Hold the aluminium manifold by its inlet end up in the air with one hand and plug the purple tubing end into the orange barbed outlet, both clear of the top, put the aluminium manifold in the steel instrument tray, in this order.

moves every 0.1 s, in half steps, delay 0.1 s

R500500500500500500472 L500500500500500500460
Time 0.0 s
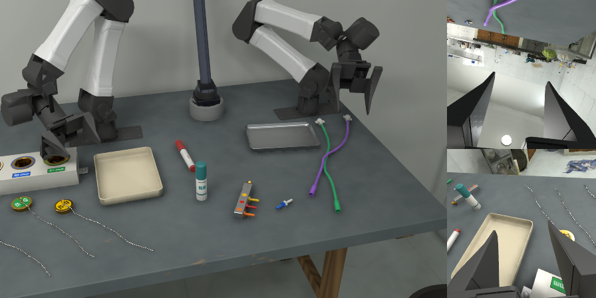C534 R428652477561547436427501431075 L588654523499536407600505501075

R516492503504492507500 L514490489499498498500
R537478509509482519500 L536474471495494494500
R566456511508466536500 L550470457497492495500
R589432510501452552500 L558470446501490496500
R601426503496442563500 L551474442512492502500
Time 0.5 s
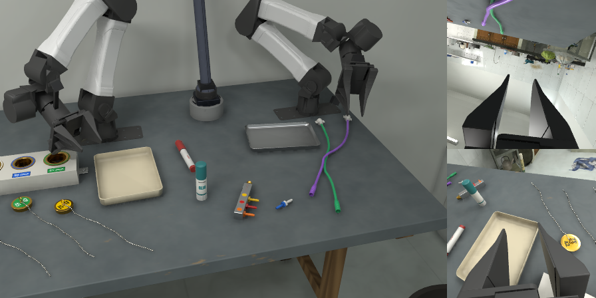C534 R434649477564551442435496424047 L590655521498538407600507501035

R606440500497436566500 L533480445529496507500
R607462498496434570500 L512490445541500508500
R605482498492430575500 L494498442551504503500
R602498501487428578500 L474516446557506496500
R601510505485426579500 L457528454560508489500
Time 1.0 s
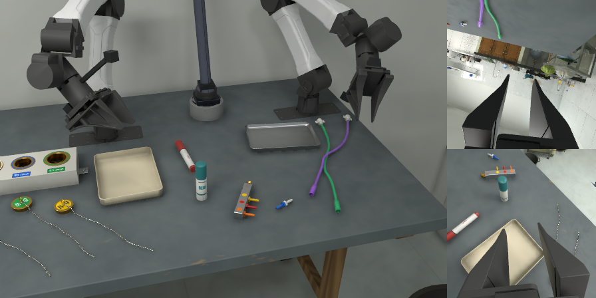C534 R456636477563570466480472406047 L592653509492552415599511498035

R600516509483424578500 L450536458559510484500
R595518510485424577500 L447538461558512480500
R593518511485422577500 L446538463558514480500
R589516510485422577500 L446534465558514480500
R589516510485420579500 L446526465556516479500
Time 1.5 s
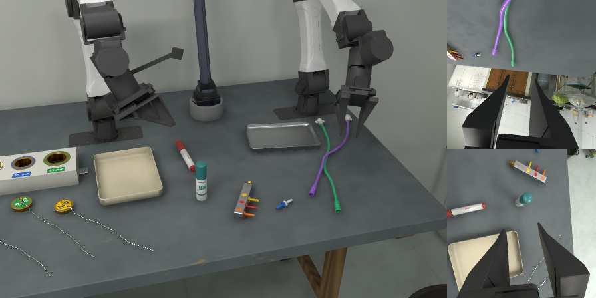C534 R479636478544588484537466414047 L580658499486576437599505485035

R589514508484418576500 L447518468556516479500
R594532501480420573500 L448510470552516480500
R600558492479422569500 L453506469549516481500
R600592486478430560500 L456510472544514484500
R602620480477440548500 L460516472540512485500
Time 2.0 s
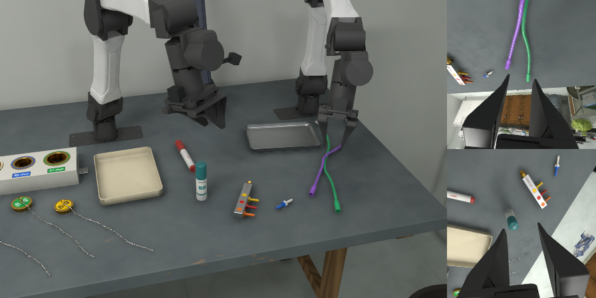C534 R503638477517598487581478445047 L568660489488591461596501473035

R586634484480450538500 L464526475536512486500
R567632486484458533500 L466532480531510488500
R556614486486466525500 L470534481526508489500
R550592486489474517500 L475532484519506491500
R541566489490480512500 L481524486515504492500
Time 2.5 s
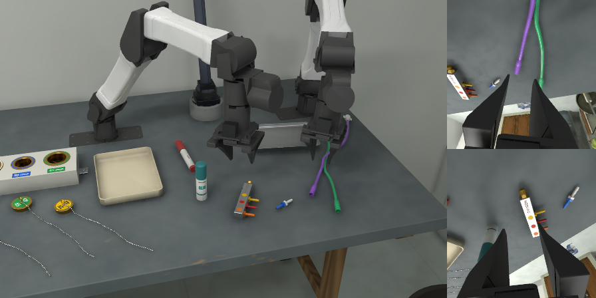C534 R517660477499599484595496470047 L561665483491597477594500465035

R528540492
hold
hold
R513506491496496499500 L499504498
R517518491507492492500 L497518497510496495500
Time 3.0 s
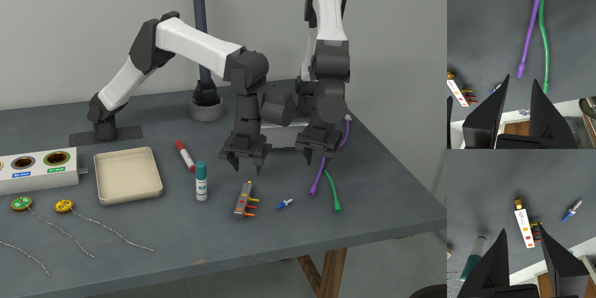C534 R520666476496598483597499476047 L560667482493598482593500463035

R523530492519490487500 L497532495519494491500
R522542488526488483500 L495548488526494489500
R517552484530490484500 L494558486529494488500
R509554476527492487500 L494558486529496488500
R507548475524494488500 L493552488524496488500
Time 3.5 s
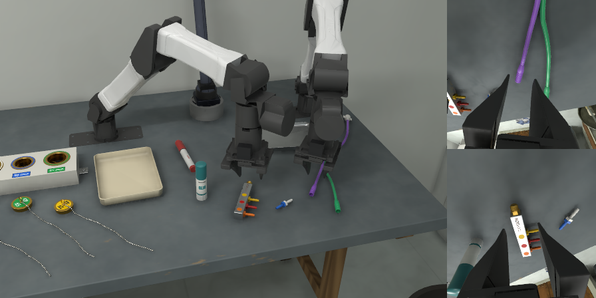C534 R521670475501600491598497479047 L559673479496599490594500465035

R509542478518494489500 L494544486520498489500
R509540484514496489500 L494540486515498490500
R501544496512496495500 L496546493
R493550504512498502500 L498554499
R485554510 L498550506
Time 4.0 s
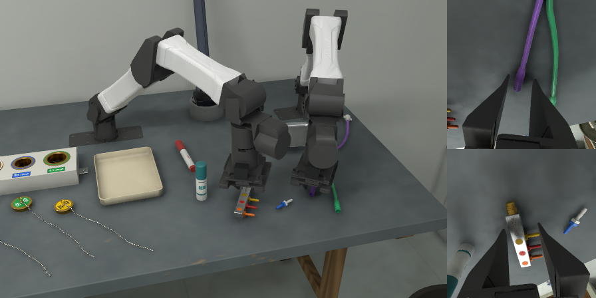C534 R521675472506600499598494479047 L558680476500600500594500466035

R480556513512498508500 L498542506
L498542508505500497500
hold
hold
hold
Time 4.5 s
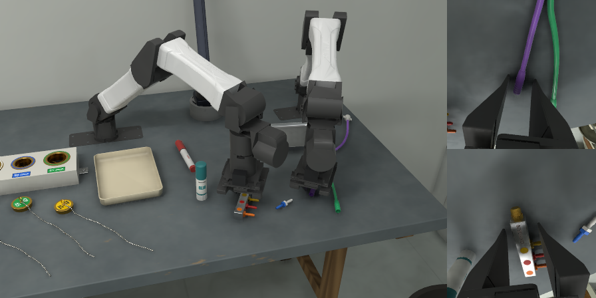C534 R519680473503600502598497480047 L558681476501600500594499466035

R497516497504498499500
R500508494
R501510490502498499500
R503514490503498497500
R505514491
R504516493
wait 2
R503520490
R503524488
hold
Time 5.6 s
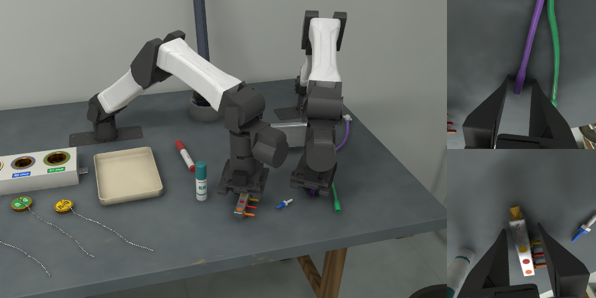C534 R519679473504600502598496481047 L558681476501600500594499466035

R503524488
R503520490
hold
R503518490501498498460 L500538506504500499465
R504512495501500498460 L501526504
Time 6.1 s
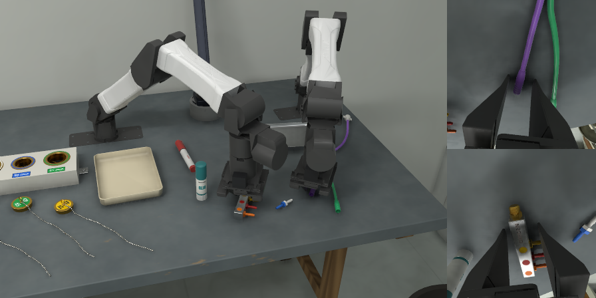C534 R519680473504600502598496481047 L558681476501600500594499466035

R505506497500500500460 L499514502502500501500
R504506499500500500479 L499512502
L501510502
R502506499
hold
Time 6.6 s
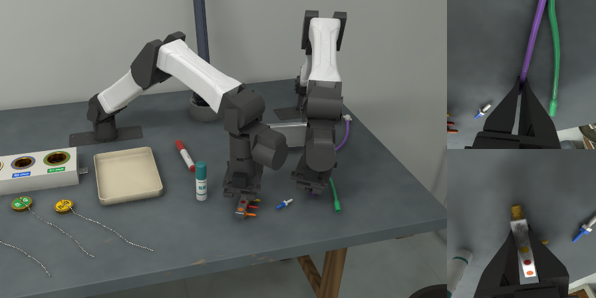C534 R519680473504600502598496481020 L558681476501600499594499466007

hold
L499512502
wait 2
R499456496492492500500 L497468503501502502500
R495414494481482501500 L491430508500504506500
R492400498463462499500 L474412530503512518500
R493400504442444497500 L454406551502520534500
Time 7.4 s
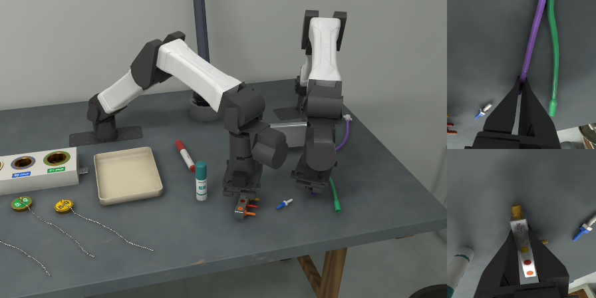C534 R519678472503600501599497483020 L558679477501600501594499466007

R488404528430430498500 L431410571496528549500
R480414546425420501500 L412418586490534562500
R478428552422418502500 L404434605491538566500
R478440546422420502500 L397446609492538569500
R473446542422422504500 L396452611492538569500
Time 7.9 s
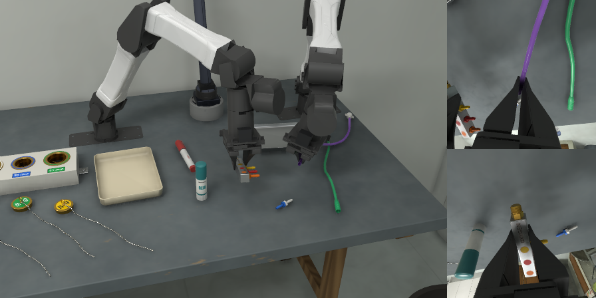C534 R514666483506596472597500522020 L550666490477597502586521454007

R473444540424426504500 L400454612494538569500
R475440543424428502500 L404450611495536567500
R477438548427430501500 L411448609493534565500
R479442548434434499500 L418450601494530561500
R481448544439440501500 L425452592494528555500
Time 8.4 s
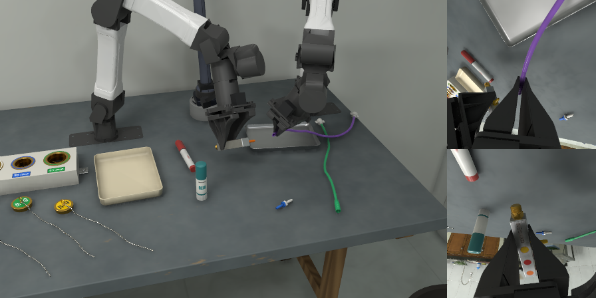C534 R507661497520582447578519559020 L536660510448585509566547441007

R482454539446450499500 L432456576496524547500
R484460533454458499500 L435460556499518539500
R486466525461466497500 L443462525505510526500
R489470517470474497500 L448464499510504515500
R493476508 L457468483
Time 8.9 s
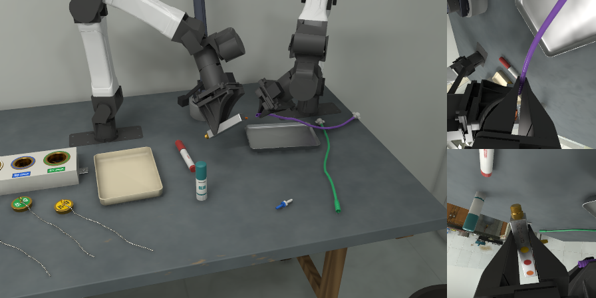C534 R502658507536570438557536574020 L527654521433573516548559435007

R498480501485492495500 L462468472
L471478477
hold
L485490500
hold
